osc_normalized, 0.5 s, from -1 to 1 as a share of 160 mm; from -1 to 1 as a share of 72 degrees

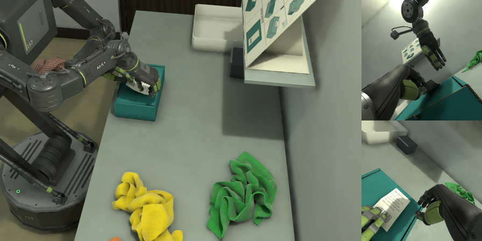R 514 4 943, -11 5 -99, 93 35 -9, 16, tips 15 32 125, 21 62 126, 4 62 125, -12 63 121, -27 64 109. L 426 58 912, 85 14 -50, -50 -9 -86, 0, tips 15 -43 124, 21 -54 125, 3 -54 125, -12 -49 120, -27 -51 109. Base. Camera 925 -1071 2028, -17 66 -74, 96 29 4

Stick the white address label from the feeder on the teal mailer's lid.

[-0.005, 0.019, 0.000, 0.000, 0.000, 0.000, 0.68, 0.000, 0.000, 0.000, 0.000, 0.000, 0.000, 0.000, 0.000, 0.000, 0.000, 0.000, 0.000, 0.000, 0.000, 0.000, -0.003, 0.000, -0.008, 0.000, 0.000, 0.000, 1.00, -0.007, 0.012, 0.005, 0.000, 0.000, 0.000, 0.000, 0.000, 0.000, 0.000, 0.000, 0.000, 0.000, 0.000, 0.000, 0.000, 0.000, 0.000]
